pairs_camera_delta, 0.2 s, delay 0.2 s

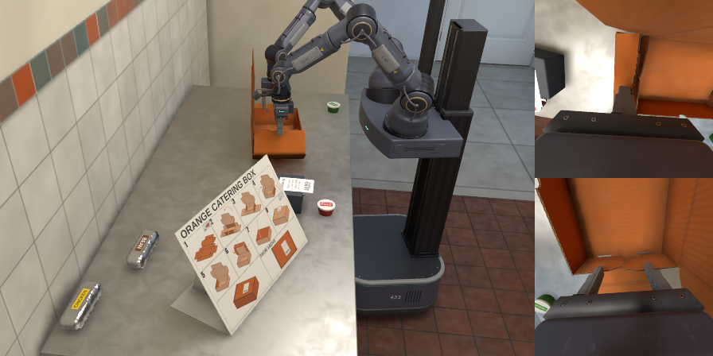R 30 -296 2186, -2 83 55, -100 1 -5, 75. L 45 -169 1901, -1 84 55, -4 -55 84, 0. Base. Camera 1046, 2 -83 -55

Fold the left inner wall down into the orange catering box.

R: position x=+1 y=+5 z=+4 rotation rx=-0.1 ry=+0.0 rz=-0.3 grip=+1 | L: position x=-4 y=-32 z=+53 rotation rx=+0.2 ry=+0.0 rz=+0.1 | base forward=+0 left=+0 turn_left=+0.0
